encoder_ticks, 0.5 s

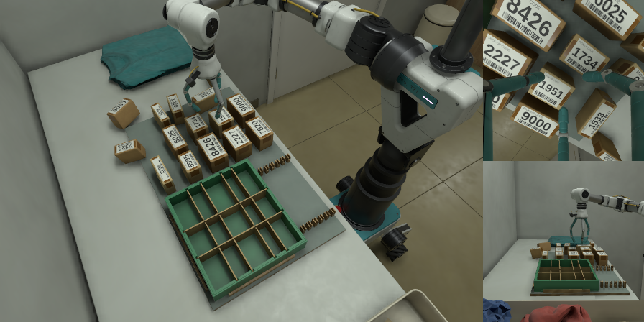R joints 109 77 -90 103 -85 100 -69, 480 -388 126, 1 0 -100, 10 -100 0, 65, tips 0 -39 200, 34 20 200, -33 19 200. Torso joints 244. Base. Camera 751 301 875, -28 -50 -82, -87 50 -1
3290,2922,1026,3218,1077,3186,1263,65,0,-39,200,34,20,200,-33,19,200,244,0,0,2048

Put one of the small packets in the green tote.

3258,3059,1044,3149,1035,3186,1037,65,0,-39,200,34,20,200,-34,19,200,244,0,0,2048
